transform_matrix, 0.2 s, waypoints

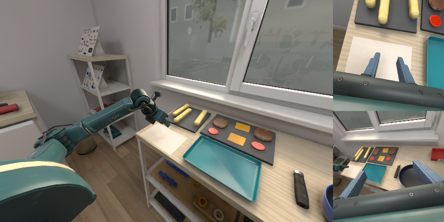R 302 -305 1285, 85 27 -46, 27 -96 -5, 110. L 540 303 957, 57 -16 -81, -24 -97 2, 40. Base. Head 30 29. Camera 109 45 1301, 76 43 -48, 49 -87 0
right matrix: 0.454 0.275 0.847 0.302 0.082 -0.960 0.268 -0.305 0.887 -0.052 -0.459 1.285; gripper: 0.110
left matrix: 0.786 -0.240 0.570 0.540 -0.183 -0.971 -0.156 0.303 0.591 0.018 -0.807 0.957; gripper: 0.040
base: 0.000 0.000 0.000
head: 0.515 0.501

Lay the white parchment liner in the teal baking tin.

right matrix: 0.454 0.275 0.848 0.302 0.082 -0.960 0.268 -0.305 0.887 -0.052 -0.458 1.285
left matrix: 0.809 -0.197 0.553 0.543 -0.157 -0.980 -0.120 0.306 0.566 0.010 -0.824 0.923
